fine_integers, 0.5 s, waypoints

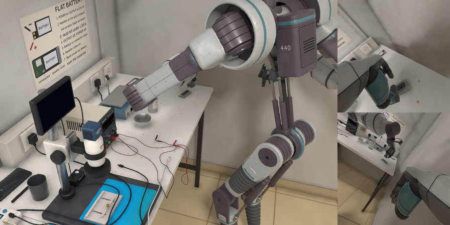R 255 -387 76, 23 13 -97, 84 47 26, 0, tips 29 54 100, 26 60 154, 8 54 93. L 553 -69 51, 0 0 -100, -98 -22 0, 12, tips 24 -36 134, 26 -81 135, 9 -55 92. Base. Camera -591 1029 872, 64 -55 -53, -65 -76 0
25474,-38706,7577,15108,25805,3395,0,2922,5432,9982,2581,5963,15362,849,5423,9303,55311,-6862,5132,-24502,19643,-63,1171,2403,-3572,13364,2602,-8109,13537,872,-5458,9240,0,0,0

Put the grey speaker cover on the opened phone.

25473,-38700,7581,15104,25801,3395,0,2931,5493,9923,2506,5991,15369,844,5425,9336,54944,-6252,182,-24588,19536,-62,1173,2403,-3554,13366,2602,-8113,13533,872,-5459,9250,-5,-4,2
